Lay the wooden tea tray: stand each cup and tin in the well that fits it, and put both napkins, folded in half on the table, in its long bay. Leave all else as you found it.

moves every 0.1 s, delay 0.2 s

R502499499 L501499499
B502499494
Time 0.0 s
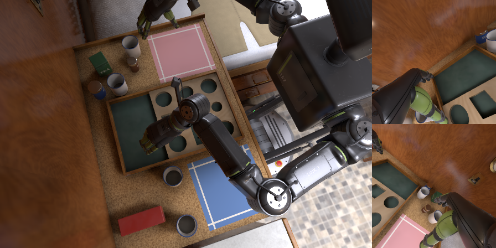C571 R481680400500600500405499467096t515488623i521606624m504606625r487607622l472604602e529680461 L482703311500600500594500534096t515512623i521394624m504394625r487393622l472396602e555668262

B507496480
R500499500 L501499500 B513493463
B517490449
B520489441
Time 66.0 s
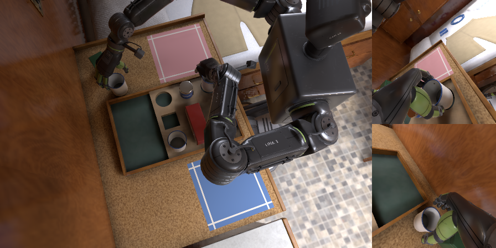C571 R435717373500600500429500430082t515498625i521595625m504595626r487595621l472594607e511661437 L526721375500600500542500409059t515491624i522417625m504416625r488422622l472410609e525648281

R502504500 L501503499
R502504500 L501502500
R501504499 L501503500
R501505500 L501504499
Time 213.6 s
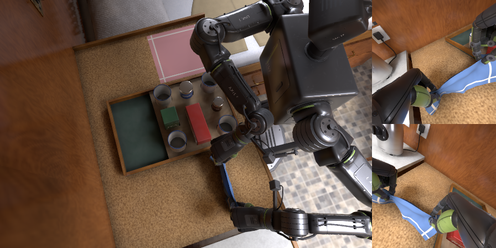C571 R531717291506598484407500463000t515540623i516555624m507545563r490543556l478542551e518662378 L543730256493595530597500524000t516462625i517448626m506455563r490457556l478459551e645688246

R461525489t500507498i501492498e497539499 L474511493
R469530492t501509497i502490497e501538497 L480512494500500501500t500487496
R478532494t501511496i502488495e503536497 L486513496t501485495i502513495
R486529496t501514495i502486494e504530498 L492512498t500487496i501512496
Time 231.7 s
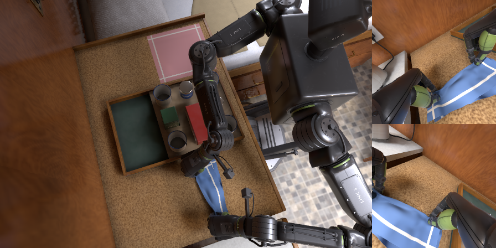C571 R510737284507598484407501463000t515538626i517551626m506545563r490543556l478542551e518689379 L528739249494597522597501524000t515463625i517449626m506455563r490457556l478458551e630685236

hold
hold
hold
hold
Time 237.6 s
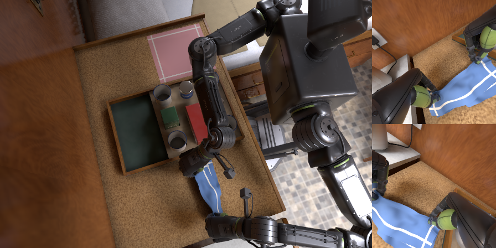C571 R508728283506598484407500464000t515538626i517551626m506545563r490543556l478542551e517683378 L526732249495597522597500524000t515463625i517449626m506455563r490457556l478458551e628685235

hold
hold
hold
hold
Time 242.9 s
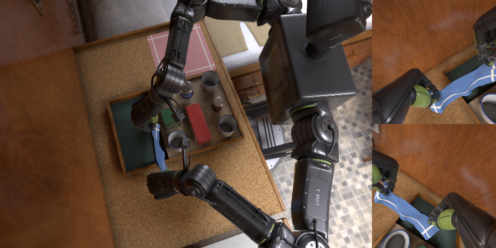C571 R470699323506599484407500463000t515538626i517551626m506545563r490543556l478542551e508663418 L481708285495598522597500523000t515463625i517449626m506455563r490457556l478458551e566663234

R487506547e504511536 L487506547
R490506537 L490506538
R494505526 L494505527
R497503514 L498502514501500500500
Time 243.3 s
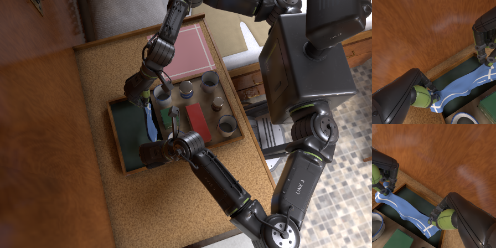C571 R463701344506599484407499464000t515538626i517551626m506545563r490543556l478542551e509667434 L474710306495598521597500523000t515463625i517449626m506455563r490457556l478458551e549660243

hold
hold
hold
hold
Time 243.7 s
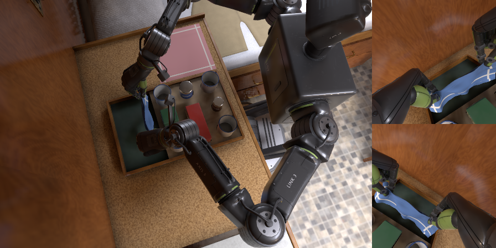C571 R462703349506599484407500463000t515538626i517551626m506545563r490543556l478542551e510668437 L472711311495597522597500523000t515463625i517449626m506455563r490457556l478458551e547660245

hold
R502498501
L502499500
hold
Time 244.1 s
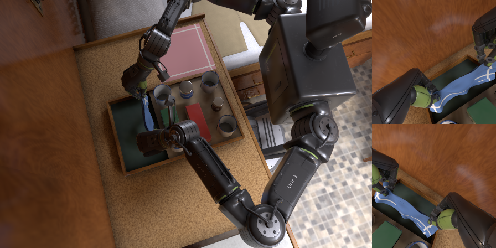C571 R462703349506599484407500464000t515538626i517551626m506545563r490543556l478542551e510668437 L472711311495597522597500523000t515463625i517449626m506455563r490457556l478458551e547660245

hold
hold
hold
hold
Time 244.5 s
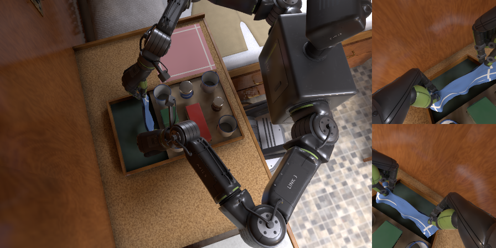C571 R462703349506599484407500464000t515538626i517551626m506545563r490543556l478542551e510668437 L473712311495597522597500523000t515463625i517449626m506455563r490457556l478458551e547660245

hold
hold
hold
hold
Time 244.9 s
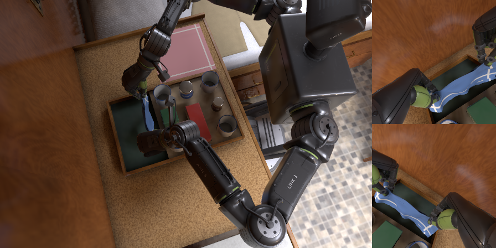C571 R462703349506599484407500464000t515538626i517551626m506545563r490543556l478542551e510668437 L473712311495597522597500523000t515463625i517449626m506455563r490457556l478458551e547660245

hold
hold
hold
hold
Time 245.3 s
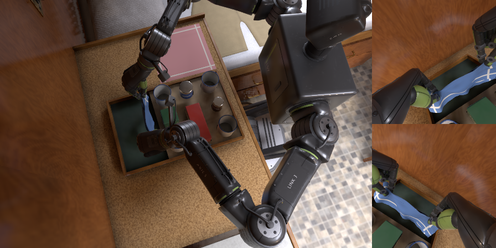C571 R462703349506599484407500464000t515538626i517551626m506545563r490543556l478542551e510668437 L473712311495597522597500523000t515463625i517449626m506455563r490457556l478458551e547660245

hold
hold
hold
hold
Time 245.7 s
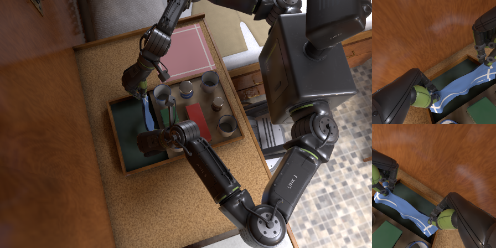C571 R462703349506599484407500464000t515538626i517551626m506545563r490543556l478542551e510668437 L473712311495597522597500523000t515463625i517449626m506455563r490457556l478458551e547660245

hold
hold
hold
hold
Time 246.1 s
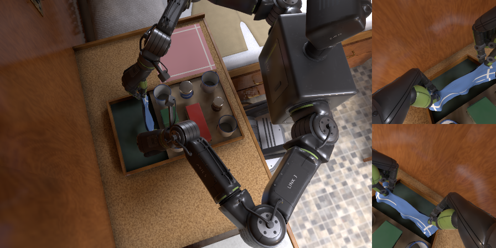C571 R462703349506599484407500464000t515538626i517551626m506545563r490543556l478542551e510668437 L473712311495597522597500523000t515463625i517449626m506455563r490457556l478458551e547660245

hold
hold
hold
hold
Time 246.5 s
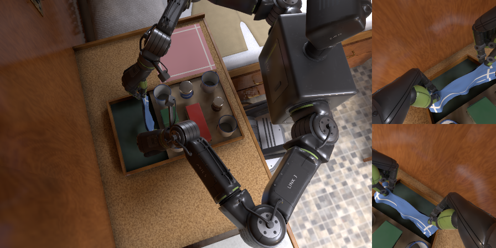C571 R462703349506599484407500464000t515538626i517551626m506545563r490543556l478542551e510668437 L473712311495597522597500523000t515463625i517449626m506455563r490457556l478458551e547660245

hold
hold
hold
hold
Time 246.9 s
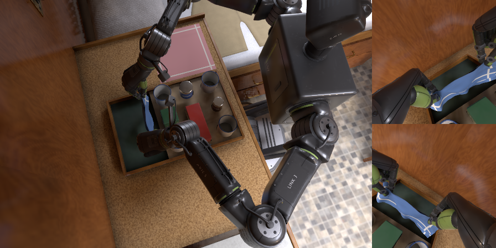C571 R462703349506599484407500464000t515538626i517551626m506545563r490543556l478542551e510668437 L473712311495597522597500523000t515463625i517449626m506455563r490457556l478458551e547660245

hold
hold
hold
hold
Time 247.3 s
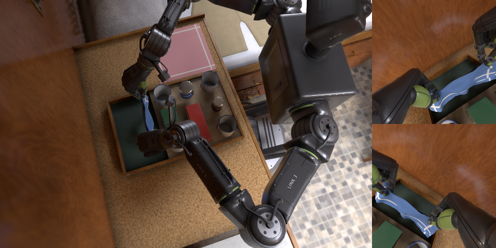C571 R462703349506599484407500464000t515538626i517551626m506545563r490543556l478542551e510668437 L473712311495597522597500523000t515463625i517449626m506455563r490457556l478458551e547660245

hold
hold
hold
hold
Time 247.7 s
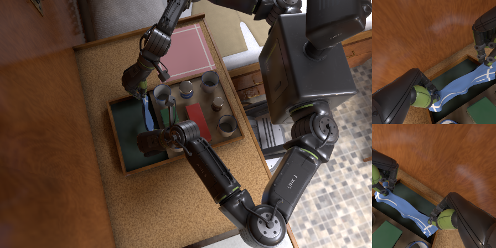C571 R462703349506599484407500464000t515538626i517551626m506545563r490543556l478542551e510668437 L473712311495597522597500523000t515463625i517449626m506455563r490457556l478458551e547660245

hold
hold
hold
hold
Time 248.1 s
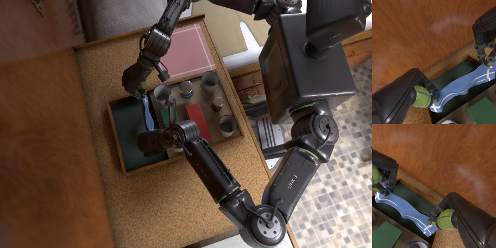C571 R462703349506599484407500464000t515538626i517551626m506545563r490543556l478542551e510668437 L473712311495597522597500523000t515463625i517449626m506455563r490457556l478458551e547660245

hold
hold
hold
hold
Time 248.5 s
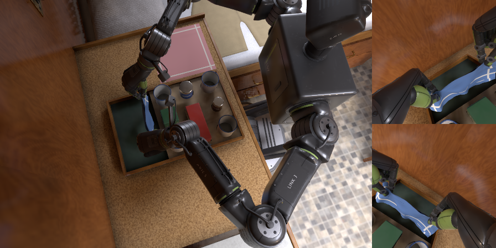C571 R462703349506599484407500464000t515538626i517551626m506545563r490543556l478542551e510668437 L473712311495597522597500523000t515463625i517449626m506455563r490457556l478458551e547660245

hold
hold
hold
hold
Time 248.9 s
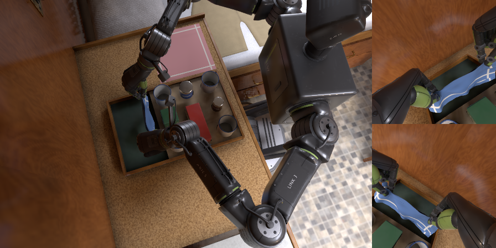C571 R462703349506599484407500464000t515538626i517551626m506545563r490543556l478542551e510668437 L473712311495597522597500523000t515463625i517449626m506455563r490457556l478458551e547660245

hold
hold
hold
hold
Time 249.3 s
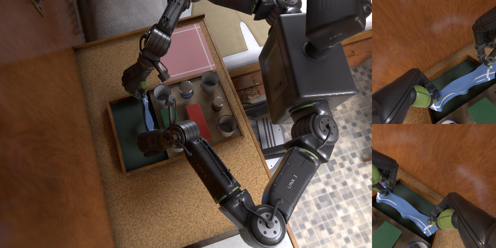C571 R462703349506599484407500464000t515538626i517551626m506545563r490543556l478542551e510668437 L473712311495597522597500523000t515463625i517449626m506455563r490457556l478458551e547660245

hold
hold
hold
hold
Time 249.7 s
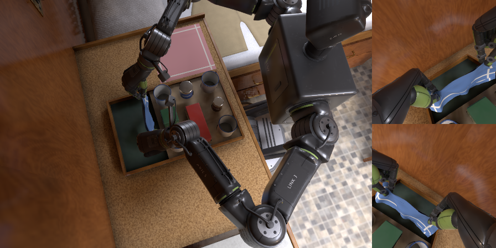C571 R462703349506599484407500464000t515538626i517551626m506545563r490543556l478542551e510668437 L473712311495597522597500523000t515463625i517449626m506455563r490457556l478458551e547660245

hold
hold
hold
hold
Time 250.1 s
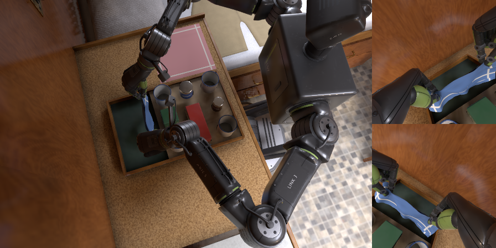C571 R462703349506599484407500464000t515538626i517551626m506545563r490543556l478542551e510668437 L473712311495597522597500523000t515463625i517449626m506455563r490457556l478458551e547660245

hold
hold
hold
hold
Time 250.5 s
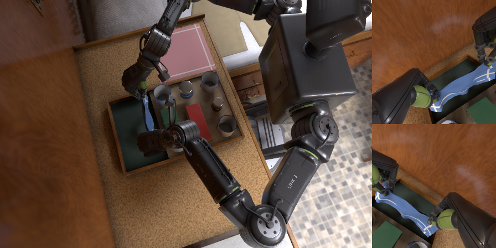C571 R462703349506599484407500464000t515538626i517551626m506545563r490543556l478542551e510668437 L473712311495597522597500523000t515463625i517449626m506455563r490457556l478458551e547660245

hold
hold
hold
hold
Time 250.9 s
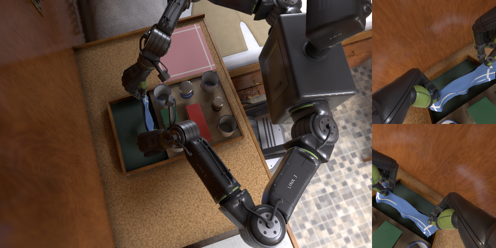C571 R462703349506599484407500464000t515538626i517551626m506545563r490543556l478542551e510668437 L473712311495597522597500523000t515463625i517449626m506455563r490457556l478458551e547660245

hold
hold
hold
hold
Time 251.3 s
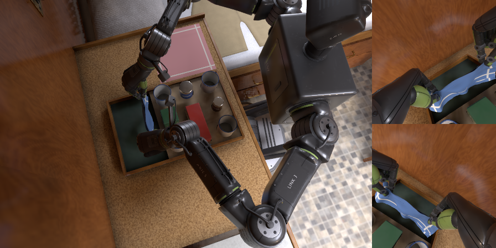C571 R462703349506599484407500464000t515538626i517551626m506545563r490543556l478542551e510668437 L473712311495597522597500523000t515463625i517449626m506455563r490457556l478458551e547660245

hold
hold
hold
hold
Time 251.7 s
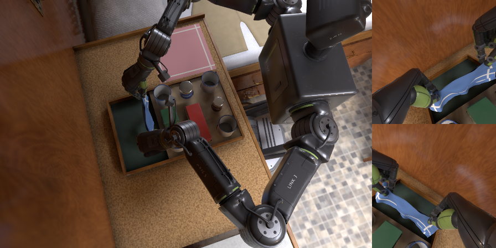C571 R462703349506599484407500464000t515538626i517551626m506545563r490543556l478542551e510668437 L473712311495597522597500523000t515463625i517449626m506455563r490457556l478458551e547660245

hold
hold
hold
R501510501 L501512501
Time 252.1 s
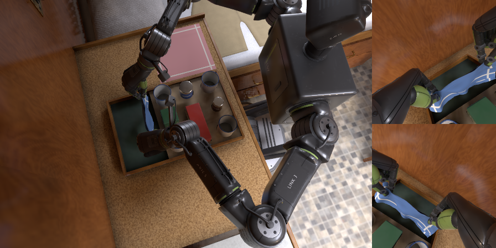C571 R462703349506599484407500464000t515538626i517551626m506545563r490543556l478542551e510668437 L473712311495597522597500523000t515463625i517449626m506455563r490457556l478458551e547660245

R498522499499499499500 L499525501
R488530496 L496534500
R477532493 L491535499e491514506
R471534491 L486530497500499500500
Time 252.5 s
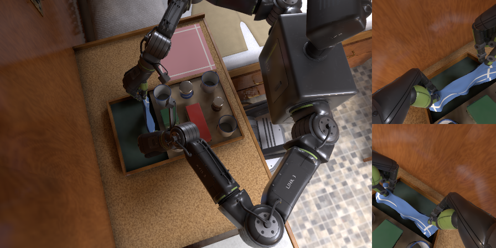C571 R461709348507598484407500463000t515538626i517551626m506545563r490543556l478542551e509673436 L472719311495597522597500523000t515463625i517449626m506455563r490457556l478458551e546665245

R470534491 L483522495
R474533492e497515477 L483517495
R481532494 L486516496
R487527497 L489514497
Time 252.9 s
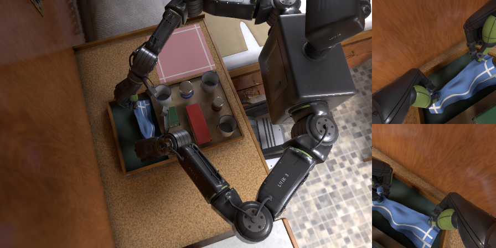C571 R448724344508598484407501463000t515538626i517551626m506545563r490543556l478542551e508681426 L466732308495597522597500524000t515463625i517449626m506455563r490457556l478458551e542669248

R492522499500500501500 L492511498
R496511500 L496505499
hold
hold
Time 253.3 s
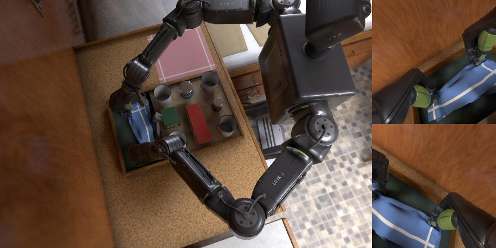C571 R443735342507598484407501463000t515538626i517551626m506545563r490543556l478542551e508685422 L461738307495597522597500524000t515463625i517449626m506455563r490457556l478458551e540672249

hold
hold
hold
hold
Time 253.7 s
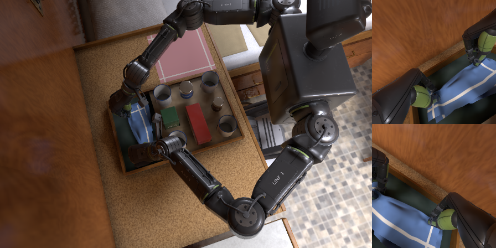C571 R443735342507598484407500463000t515538626i517551626m506545563r490543556l478542551e508685421 L461738307495597522597500524000t515463625i517449626m506455563r490457556l478458551e540672249

hold
hold
hold
hold
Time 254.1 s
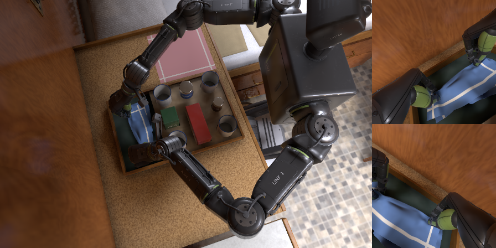C571 R443735342507598484407500463000t515538626i517551626m506545563r490543556l478542551e508685421 L461738307495597522597500524000t515463625i517449626m506455563r490457556l478458551e540672249

L501499501
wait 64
R501501501t502523492i503482492m500500501r500500501l500500501 Lt502481492i503518492m500500501r500501501
R501500501500501501500t501510496i500495497m500499505r500500503l501498503 Lt501491496i501506497m500501505r500502504l500501501
R501499501t501497498i499510501m500498508r500499506l501497505 L500498501t500503499i499490501m500499508r500502508l500501505
R500499501t501492499i499510500m500500506r500498505l500499504 L499498500t500506500i499489500m500501509r500502508l501502507
R498499500500500500500t501491499i499511500m500500504r500499503l500499503 L493498499t499508500i498488500m500501507
R497497499i499505500m500500502r500500502 L488498497t500505500i499495499m500500502r500500502l501501504
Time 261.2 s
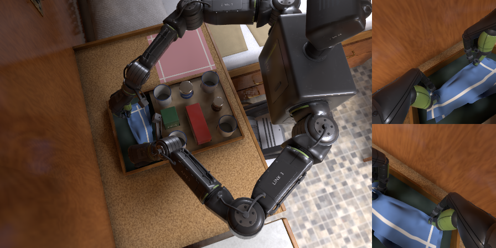C571 R442735342506598484407500463000t515538624i516556626m506543569r490542560l479539555e508685421 L460737307495597522597500524000t516463624i517445626m506455569r490459562l478460554e540672249

R497496500t500496500m500500502r500500502l500500502 L487496497t500501500m500500501r500500501
R497493500t500499500m500500502l501500502 L488493497r500500501
R498486500t500501500m500500502r500500502 L492486498
R500477501l501500502 L497477500i500500501e499488502
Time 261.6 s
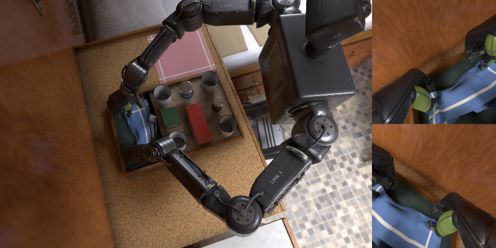C571 R441735341506598484407500463008t515530624i515563626m506544572r490541563l478539557e508685420 L455737305495597522597500524007t515469624i515438625m506456574r490460566l479461559e538672251

R502466504r500499501 L496465500497500500500e498482504
R505458509r500499501l500500501 L495457502495500499500e495477509
R507461523 L501460516496500499500
R509468538 L508467532
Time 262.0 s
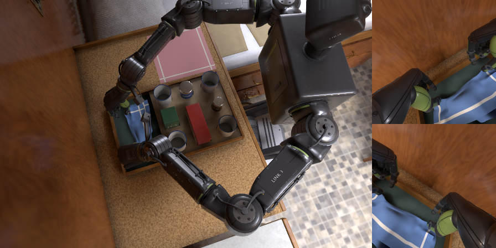C571 R441723342506598484407500463007t515531624i515563626m506543574r490541565l479539560e507678422 L452725304495598519597500524007t515469624i516437626m506456574r490460566l479461560e538664253

R513476547e508489543 L513477544
R516484550500500499500e512491545 L516484549
R518489551 L518489551
R520494551 L520493550e485492527
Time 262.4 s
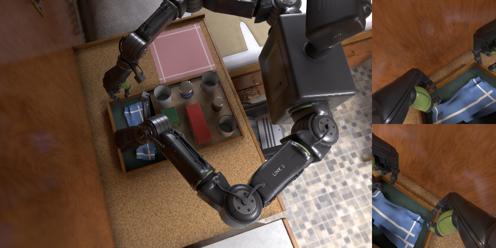C571 R445711358505599484407499463007t515531624i515563626m506543574r490541566l479539560e511673440 L456713318496598517597500524007t515469624i516438626m506456574r490460566l479461560e533658260

R521495550 L521494550500501500500e485490530
R523498549 L523498549e485494531
R524500549500500499500 L523500549e486495533
R524500549 L523500549e487495535
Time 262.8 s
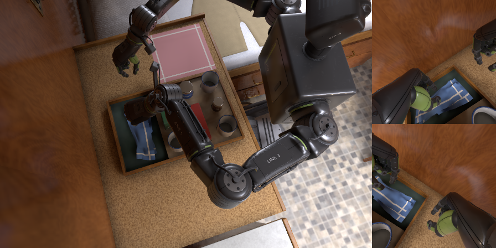C571 R453709381505599484407499464007t515531624i515563626m506543574r490541566l479539560e520674460 L464710340496599517597500523007t515469624i516438626m506456574r490460566l479461560e526654273

R524501548 L524501548e488496538
R523499548500501499500 L524500548500501500500e490496539
R523499547 L523500548
R524500547 L523500547
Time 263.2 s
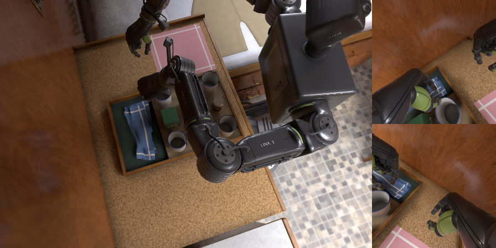C571 R462709402506599484407499464007t515531624i515563626m506543574r490541566l479539560e535675477 L473711362495599517597501523007t515469624i516438626m506456574r490460566l479461560e521652289

R525501547 L524501547
R526502546 L526503545
R529509540 L530510540501501499500e495524537
R534518532500500499500 L533518533e493543531
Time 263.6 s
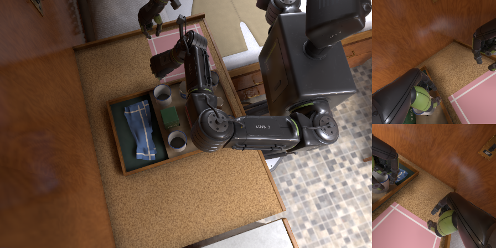C571 R472710424505599484406499465007t515531624i515563626m506543574r490541566l479539560e554675488 L482711384495599516597501523007t515469624i516438626m506456574r490460566l479461560e519653308

R536526521 L534527522e496541526
R535529513 L534530513e499536521
R529525508499500500500 L529526507e500532515
R520517505 L521517505e501521512
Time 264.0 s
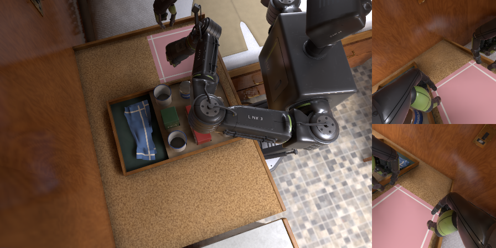C571 R486719437506599484406500465007t515531624i515563626m506543574r490541566l479539560e572675494 L496721397496599517598500522007t515469624i516438626m506456574r490460566l479461560e517669318

R511509502 L511509502
hold
hold
hold
